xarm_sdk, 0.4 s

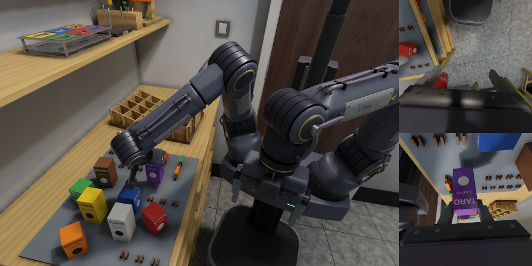R 327 -409 145, -63 -21 -75, 31 -95 0, 49. L 445 -33 267, 0 0 -100, 0 100 0, 110. Base. Camera 777 -37 655, -75 -34 -57, -44 89 5
right.set_servo_cartesian([326.7, -409.4, 145.0, -179.8, 41.7, 18.3])
right.set_gripper_position(379)
left.set_servo_cartesian([444.6, -32.8, 267.2, 179.9, -0.1, 180.0])
left.set_gripper_position(850)
base.move(0.0, 0.0, 0.0)

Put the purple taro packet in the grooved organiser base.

right.set_servo_cartesian([277.1, -501.5, 160.5, -180.0, 42.2, 29.1])
right.set_gripper_position(350)
left.set_servo_cartesian([444.9, -33.0, 267.1, 179.9, -0.1, 180.0])
base.move(-0.2, -0.1, 0.0)
